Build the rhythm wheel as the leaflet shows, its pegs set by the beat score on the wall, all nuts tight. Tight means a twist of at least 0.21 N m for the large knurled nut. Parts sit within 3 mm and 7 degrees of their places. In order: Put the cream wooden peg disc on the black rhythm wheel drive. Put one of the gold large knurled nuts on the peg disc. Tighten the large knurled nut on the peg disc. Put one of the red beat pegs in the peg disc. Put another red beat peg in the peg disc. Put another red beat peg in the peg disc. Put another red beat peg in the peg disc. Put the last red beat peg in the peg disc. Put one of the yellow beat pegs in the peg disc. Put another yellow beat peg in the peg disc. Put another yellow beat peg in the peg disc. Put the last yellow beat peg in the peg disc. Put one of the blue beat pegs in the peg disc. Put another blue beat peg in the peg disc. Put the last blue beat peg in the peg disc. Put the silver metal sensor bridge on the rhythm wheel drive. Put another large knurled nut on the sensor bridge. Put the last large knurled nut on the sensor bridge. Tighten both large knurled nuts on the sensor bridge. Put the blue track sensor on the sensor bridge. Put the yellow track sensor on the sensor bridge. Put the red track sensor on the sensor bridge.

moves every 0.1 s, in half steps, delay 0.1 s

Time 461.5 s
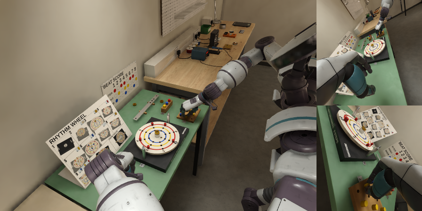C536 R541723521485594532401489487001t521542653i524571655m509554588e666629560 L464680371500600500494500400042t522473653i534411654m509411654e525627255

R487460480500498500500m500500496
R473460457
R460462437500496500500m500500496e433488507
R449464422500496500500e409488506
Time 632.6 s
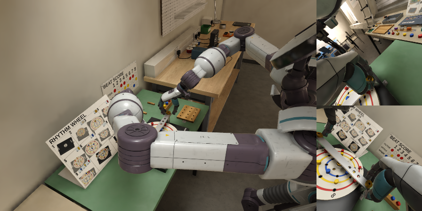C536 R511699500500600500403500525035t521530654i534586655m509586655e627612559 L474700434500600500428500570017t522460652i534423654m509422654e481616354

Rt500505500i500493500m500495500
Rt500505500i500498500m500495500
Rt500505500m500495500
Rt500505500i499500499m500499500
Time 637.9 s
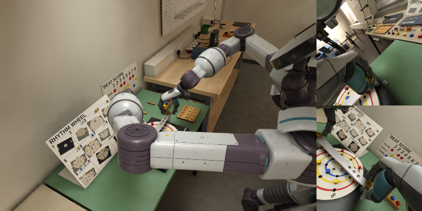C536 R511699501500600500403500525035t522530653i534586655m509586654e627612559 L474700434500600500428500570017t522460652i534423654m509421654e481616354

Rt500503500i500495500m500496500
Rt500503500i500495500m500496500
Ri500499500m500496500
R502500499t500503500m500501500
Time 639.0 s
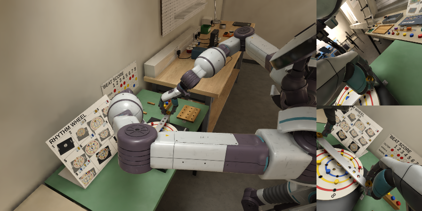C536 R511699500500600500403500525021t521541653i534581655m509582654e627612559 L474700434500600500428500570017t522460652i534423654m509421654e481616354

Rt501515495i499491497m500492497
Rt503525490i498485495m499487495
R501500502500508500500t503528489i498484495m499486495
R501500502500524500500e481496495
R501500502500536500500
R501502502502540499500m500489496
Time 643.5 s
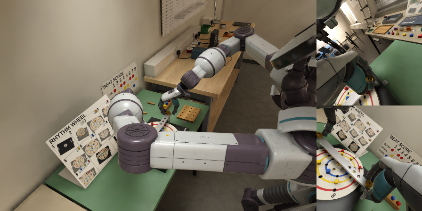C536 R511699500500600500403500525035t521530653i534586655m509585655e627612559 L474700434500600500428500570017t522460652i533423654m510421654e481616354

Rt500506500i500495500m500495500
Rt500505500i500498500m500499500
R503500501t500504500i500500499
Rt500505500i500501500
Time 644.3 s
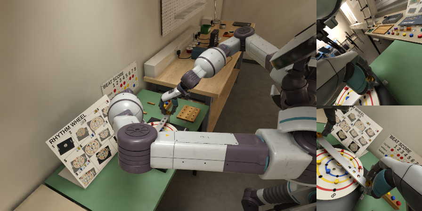C536 R511699500500600500403500525020t522541654i534582655m509581655e627612559 L474700434500600500428500570017t522460652i533423654m510421654e481616354

Rt501514495i499491498m500491497
Rt502519493i499489497m500489496
Rt502521492i499488496m499489495
R500500500500508500500t502524491i498486496m499488495
R502500499500522500500t502527490i498485495m499487495
R500500500499534498500t502529488i498484495m500488495e468500492
R500500500501540497500i498484495
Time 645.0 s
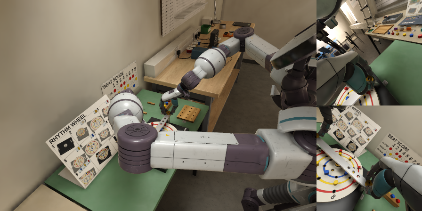C536 R511700500499600500405499532016t522543653i534581655m508578654e626613558 L474700434500600500428500570017t522460652i533423654m510421654e481616354

R500500500502542499500m500487495
R500500500502542499500e453500487
R501500502500542500500
R501500502502542499500t504525490i497487496m500488495
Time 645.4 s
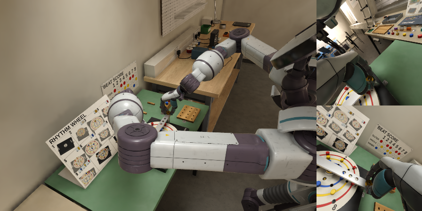C536 R511700500500600500418500557015t521544652i535580654m509579654e618613557 L474700434500600500428500570017t522460652i533423654m510421654e481616354

R501500502502540499500t504526490i497486496
R501502502502540499500t503521493i497489497m500491497e451500482
R501502502502542499500t502519493
R501502502502542499500t502522491i498488496m499490496
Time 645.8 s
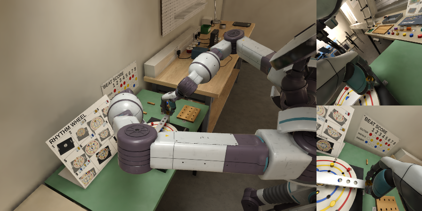C536 R511700500500600500438500578015t522544653i534580654m509578654e610614554 L474700434500600500428500570017t522460652i533423654m510421654e481616354

R502500504502532499500t503526490i498486496m499489496
R502498504500516500500t503529489i497485495m499487495
R502496504i497485495m500488495
hold
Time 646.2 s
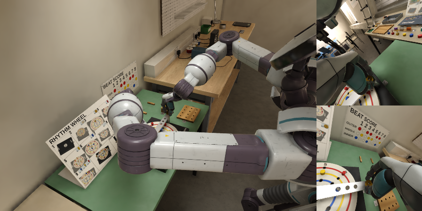C536 R510700500500600500457500590015t522543653i534580654m508578654e603615551 L474700434500600500428500570017t522460652i533423654m510421654e481616354

Rt503529488
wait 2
Rt501515495i498492498m500494498 Lt499489497i499505498m499507497
Rt500499500i500499500m500499500 Lt499500500i500501500m500501500
Ri500501500m500501500 Lt500501500i500499500m500499500
R503496503
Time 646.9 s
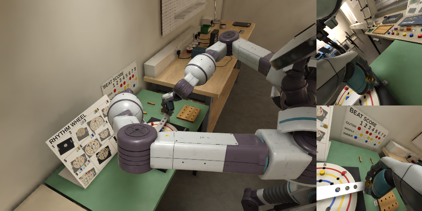C536 R510700500500600500457500590018t522541653i535580655m509578654e603615551 L474700434500600500428500570019t522461653i534422655m509420654e481616354

Rt500501500i500501500m500501500 Lt500500499i500499500m500499500
Rt499500500i500501500m500502500 Lt499501500
Rt499496499i499505499m500505500 Lt499505500i499496500m500495500
Rt499489499i499508499m500508500 Lt499508501i499493500m500494500
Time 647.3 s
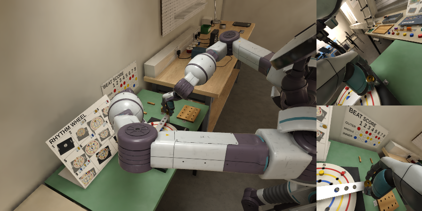C536 R511699500500600500457500590021t522539654i535583655m509580654e603615552 L474700434500600500428500570023t522462652i534420655m510419655e481616354

Rt499488499i499509499m500506500 Li499492499m500496500
Rt500493500i500503500 Li500496500
Ri500499501 Li501500500
Rt500501501i500496501
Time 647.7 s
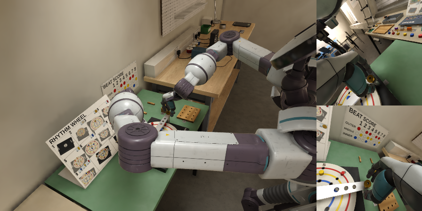C536 R511699500500600500457500590039t521529653i534590654m509586654e604615552 L474700434500600500428500570036t521470653i533412654m510414655e481616354

Ri500496501
hold
Ri500499500 L500500500500478500500
R500496500 L499500498500440500500e498508466
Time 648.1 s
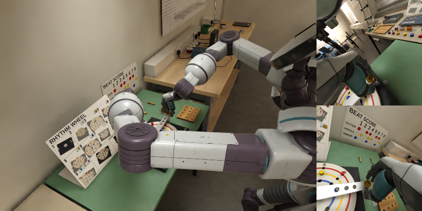C536 R511699500500600500457500590036t521530653i534586655m509587654e604615552 L474700434500600500428500569036t521470653i534414655m510414655e481616354

R500496500499480498500e521488508 L498500496502410499500
R500498500499444498500 L498498496502398499500
R501500502500416500500e587488530 L500498496502396499500e504508409
R503500503498404501500 L503498497502396499500
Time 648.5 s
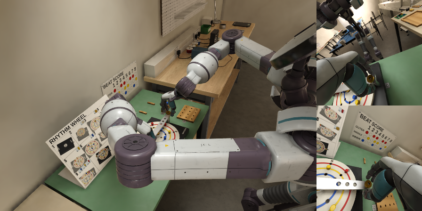C536 R510699500501600500436501577036t521530653i534586655m509587654e608614553 L474700434499600499401499514036t521470653i534414655m510414655e481618344

R502496504498404501500e596490526 L502496499504398498500e512498397
R502500504498408501500 L501498497504404498500
R499500503496416502500e565486514 L498498496506412498500e520488404
R499502503496426500500e539472505 L498500496506420498500
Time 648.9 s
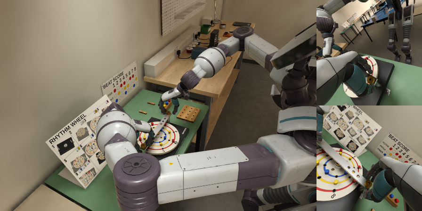C536 R511699500501600502402501522036t521530653i534586655m509587654e625612558 L475700434499600498415498448036t521470653i534414655m510414655e483617325

R499498503496432500500 L501498497504428498500
R500498504496436500500e511468500 L500496500503434501500
R502502504496442500500 L502502499503438501500
R499498503498446501500 L502500499504442500500e517472458
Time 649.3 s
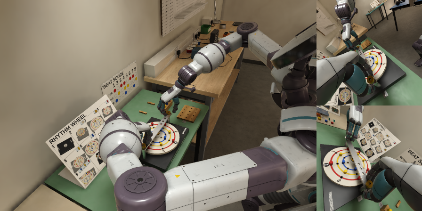C536 R511699501501600501403501474036t521530653i534586655m509587654e630606558 L475700434500600498450499413036t521470653i534414655m510414655e486613312

R498498501498448501500e488494498 L502496499504444500500
R498500501497448499500 L502498499503446501500
R498502501497452499500 L503500501502450499500
R498500501497454499500e487530501 L503498501500452500500
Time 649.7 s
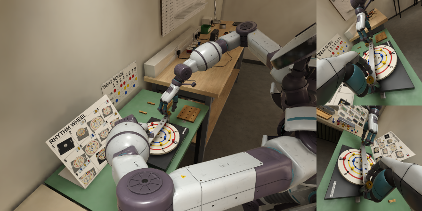C536 R511699501500600501419500441036t521530653i534586655m509587654e629605558 L475700434500600500488500401036t521470653i534414655m510414655e489606306

R498500501497456499500 L503500501500454500500e508470492
R498498501498456501500e477526497 L503498501501454502500e507506482
R502506499499452498500 L503508497500450500500e501550471
R495494498500450500500e479512496 L497494499501446502500e502558473
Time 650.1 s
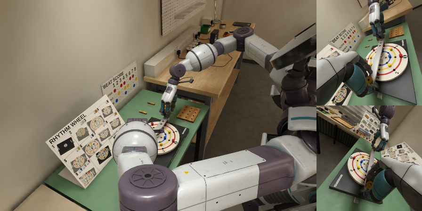C536 R511699501499600500441499419036t521530653i534586655m509587654e625612558 L475700434501600499521499402035t521470653i534414655m510414655e491601304

R497504499499448498500 L499504498500444500500e499572478
R496500500499444498500 L498500501501440502500
R498502501501434497500 L501502502501430502500
R498502501501426497500e424514476 L502500504501422502500
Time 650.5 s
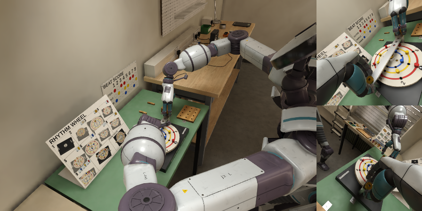C536 R510699501499600499476499403036t521530653i534586655m509587654e618616557 L475700434501600500558499419036t521470653i534414655m510414655e491613301

R498500501501418497500 L501502502498412501500
R497500499501410497500e408504463 L501502502498404501500e471510584
R496500500501404497500 L501502502498398501500
R496500500503402497500e409494454 L502500504496400502500e471508610
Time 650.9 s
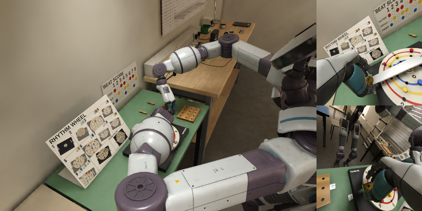C536 R510698501499600499535499406036t521530653i534586655m509587654e603619551 L475700434501600502595499469036t521470653i534414655m510414655e487617311

R500504500504402498500 L503502501496430502500
R498498501504406498500e427486457 L503500501494468502500
R501500497506434498500
R499498498506470498500
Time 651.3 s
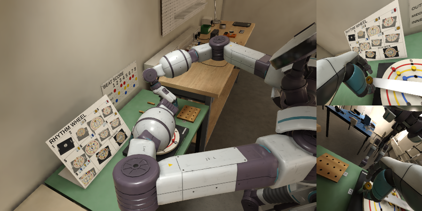C536 R510699501499600498585499448036t521530653i534586655m509587654e587619543 L475700435500600501600500510036t521470653i534414655m510414655e483619325

R501500502
L501500502
hold
hold
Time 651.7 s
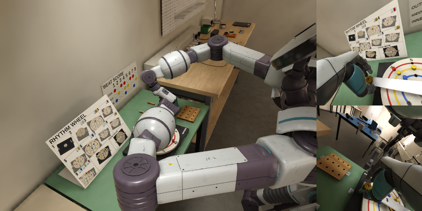C536 R510699501500600500589500454036t521530653i534586655m509587654e584618541 L475700435500600500600500510036t521470653i534414655m510414655e483619327

hold
hold
R494500502 L501502497
R491500504 L502504495
